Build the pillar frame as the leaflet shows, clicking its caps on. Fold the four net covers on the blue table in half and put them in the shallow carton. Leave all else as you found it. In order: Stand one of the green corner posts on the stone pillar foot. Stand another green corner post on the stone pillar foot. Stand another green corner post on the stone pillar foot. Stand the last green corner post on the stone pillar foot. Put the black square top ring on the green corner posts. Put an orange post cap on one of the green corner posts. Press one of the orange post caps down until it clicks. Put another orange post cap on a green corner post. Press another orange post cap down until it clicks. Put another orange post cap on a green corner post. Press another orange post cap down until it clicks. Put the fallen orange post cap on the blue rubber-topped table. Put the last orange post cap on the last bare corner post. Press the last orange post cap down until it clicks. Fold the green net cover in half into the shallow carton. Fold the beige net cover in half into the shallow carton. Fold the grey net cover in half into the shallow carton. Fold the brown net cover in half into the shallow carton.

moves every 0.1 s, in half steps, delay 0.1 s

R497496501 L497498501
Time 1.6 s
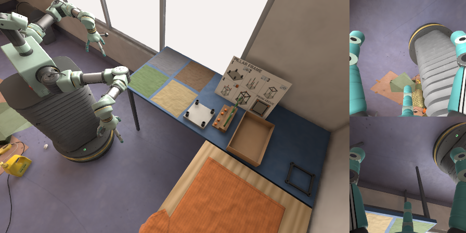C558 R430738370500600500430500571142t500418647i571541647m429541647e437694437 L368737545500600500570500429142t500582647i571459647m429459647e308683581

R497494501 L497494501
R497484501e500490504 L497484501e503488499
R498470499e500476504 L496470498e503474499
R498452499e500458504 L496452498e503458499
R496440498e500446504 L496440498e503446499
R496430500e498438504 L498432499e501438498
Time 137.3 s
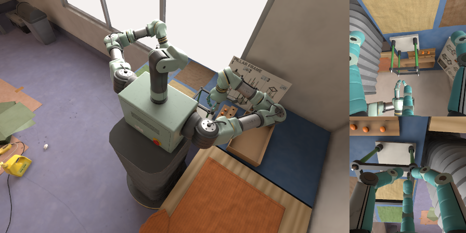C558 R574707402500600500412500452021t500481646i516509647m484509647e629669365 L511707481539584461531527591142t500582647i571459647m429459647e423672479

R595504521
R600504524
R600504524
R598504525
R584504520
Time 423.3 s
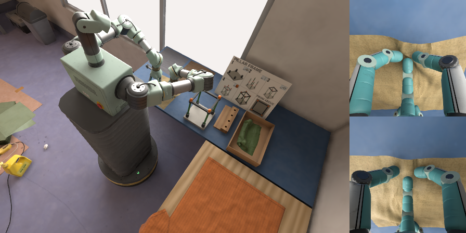C558 R517766468501600500407501464017t500476645i518510644m496502642e553674417 L484766493500600500515500599008t500517644i516491643m499499642e432666518

Ri498499500m502499500 Lt500497499
Rt500504499i498499500m502498500 Li499501500
Rm502499500 Li499500500m502501499
Ri498499500m502499500 Lt500497500i499500500
Rt500503500
Ri498499499m502499499
Rt500503499 Lt500497499i499501500m502502499
Rt500504499i498499499m502499499 Li498501500
Ri498499500
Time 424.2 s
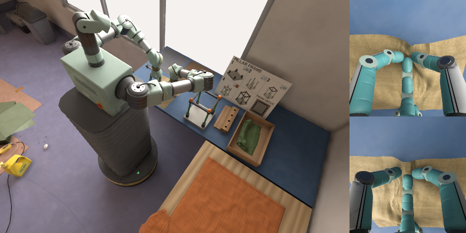C558 R517766468501600500407500464009t500480645i515509643m500500642e553674417 L484766494500600500515500599006t500515645i514492643m501499642e432666518

Rm501499500 Lt500496499
Rm501499500
Rm502499500 Lm502503499
Rt500503500i498499500 Lm503503499
hold
Ri497498499m502499499 Lt500496498i498501499
Rt500504499m503499499 Lt500495498
hold
Ri497498499m503499499
Rt500504499i496498499
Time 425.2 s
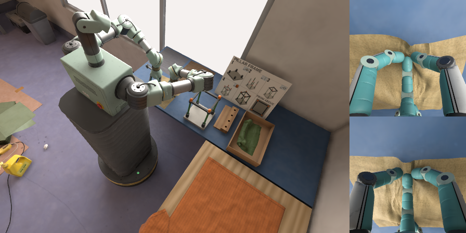C558 R517766468501600500407501464007t500483645i514508644m501499643e553674417 L484766494500600500515500599005t500515645i514492644m502499643e432666518

Rm503499499
hold
R496498498t500504499 L498496499
R496494498i495498498m504499498 L498492499
R496486498 L498486499m503503498
R498476499t500503499i495497498m504498498 L498478499
R498470499t500503499 L496470498
R497466501 L496468498
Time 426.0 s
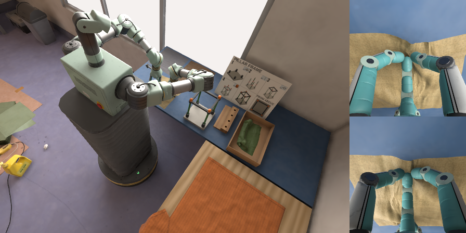C558 R516765468500600500407500464005t500485645i513507645m502498643e553674417 L484764494500600500515500599005t500514645i514492644m502499644e432665518

R497468501t500499502i503502502m498502503 L496468498
R497472501t500502502 L498474499
R498480499t500503501 L498480499
Rt500506500
Rt500506499
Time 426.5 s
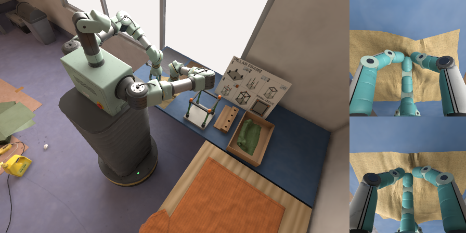C558 R516759468500600500407500464006t500486647i516509647m500500646e554670416 L484759493500600500515500599005t500514645i514492644m502499644e431661519

Rt500507499
Rt500507499m496501500
Rt500507499m496500500
R499500497t500501500i502502500m493501501 L496500500t500499499i501500500m498501499
R500504496t500486501i509506500m482507502 L495506502t500511501i509495502m483492503
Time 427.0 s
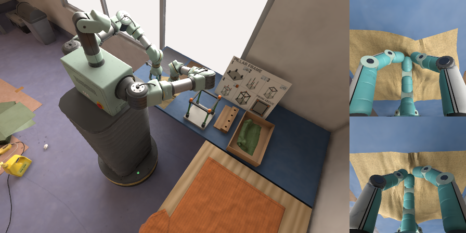C558 R517759468500600500407500464005t500492648i516509647m499504647e554670416 L484759493500600500515500599005t500514645i514492644m502499644e431660519

R501508494t500472499i516510500m471513501 L492510502t500522502i518490503m468484504
R503510495t500471498i516509500m472515499 L491512504t500524501i519489502m467482503
R503510495t500481498 L491512504t500516500i514492501m477487501
R503510495m490505499 L491512504
R503508495 L492510502
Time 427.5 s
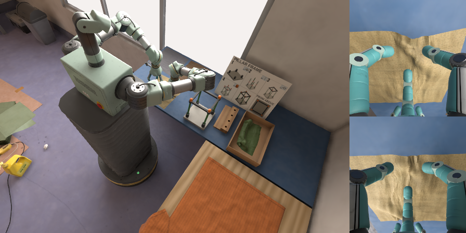C558 R517761467500600500407500464057t500463647i532519647m470518647e554671416 L483761494500600500515500599057t500538646i532482646m470483647e430662519

R500504496 L495506502
hold
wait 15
L496498500
hold
hold
